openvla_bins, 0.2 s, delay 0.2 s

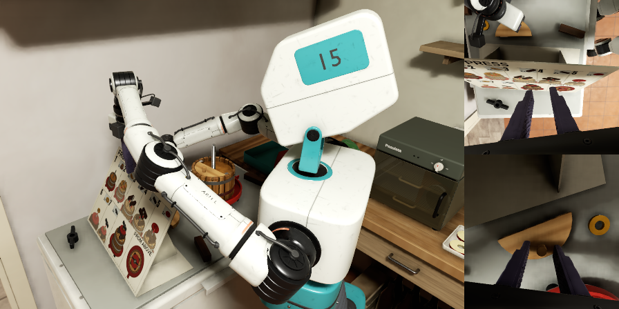R -229 197 1331, -3 88 47, -20 -46 86, 42. L -282 48 1026, -3 88 47, 76 33 -57, 30. Base. Camera 861, 4 -88 -47

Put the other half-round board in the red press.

128 128 129 128 128 128 18 128 128 128 128 128 128 59 128 128 128
